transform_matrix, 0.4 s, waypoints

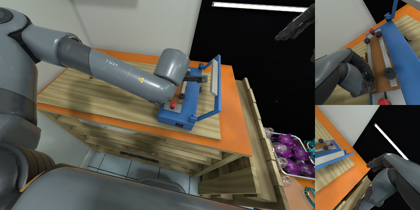R 522 -303 321, 0 0 -100, 97 26 0, 96, tips 17 -13 122, 29 106 123, 6 107 125, -18 107 121. L 477 31 112, 0 -1 -100, -98 -20 1, 15, tips 16 -31 123, 25 -63 124, 6 -61 124, -14 -42 56. Base. Camera 123 15 482, 59 12 -80, 19 -98 0
right matrix: -0.258 0.966 -0.002 0.522 0.966 0.258 -0.005 -0.303 -0.004 -0.003 -1.000 0.321; gripper: 0.096; thumb: 0.017 -0.013 0.122; index: 0.029 0.106 0.123; middle: 0.006 0.107 0.125; ring: -0.018 0.107 0.121
left matrix: 0.201 -0.980 -0.004 0.477 -0.979 -0.201 -0.012 0.031 0.010 0.007 -1.000 0.112; gripper: 0.015; thumb: 0.016 -0.031 0.123; index: 0.025 -0.063 0.124; middle: 0.006 -0.061 0.124; ring: -0.014 -0.042 0.056
base: 0.000 0.000 0.000

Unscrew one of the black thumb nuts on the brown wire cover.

right matrix: -0.258 0.966 -0.002 0.522 0.966 0.258 -0.004 -0.303 -0.003 -0.003 -1.000 0.320; index: 0.029 0.106 0.124
left matrix: 0.857 -0.514 -0.009 0.478 -0.515 -0.857 -0.005 0.030 -0.005 0.009 -1.000 0.111; gripper: 0.000; thumb: 0.019 -0.049 0.117; index: 0.024 -0.054 0.121; middle: 0.006 -0.054 0.121; ring: -0.013 -0.042 0.056
